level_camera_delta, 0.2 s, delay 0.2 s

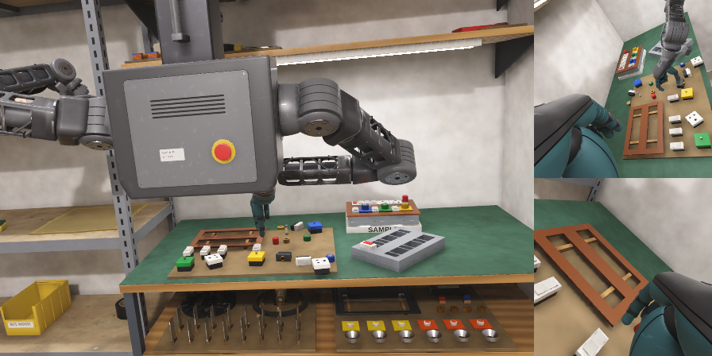R -58 437 1305, 0 100 -2, -17 2 98, 37, tips 15 11 124, 15 83 125, 6 44 74, -10 40 66. L -488 119 1311, -1 100 1, -92 0 -40, 96, tips 15 12 123, 21 -106 124, 4 -106 125, -13 -107 122. Base. Camera 538, -2 21 98, 100 8 0

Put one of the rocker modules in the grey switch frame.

R396501517500519499499t500500500i500500500m500500500r500500500 L500500500500500500500 B500500500
